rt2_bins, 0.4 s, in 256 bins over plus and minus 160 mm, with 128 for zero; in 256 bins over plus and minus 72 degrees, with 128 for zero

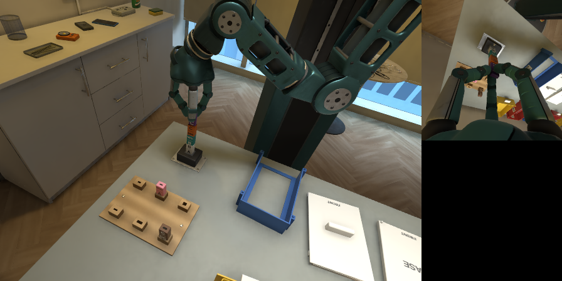R 54 -354 169, 3 5 -100, 43 90 5, 7, tips 0 -10 151, 12 7 153, -10 6 153. Base. Camera 503 -363 505, -72 11 -68, 3 99 13

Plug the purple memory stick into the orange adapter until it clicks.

0 128 128 147 123 129 124 217 128 119 129 135 132 128 120 133 128 128 128 128
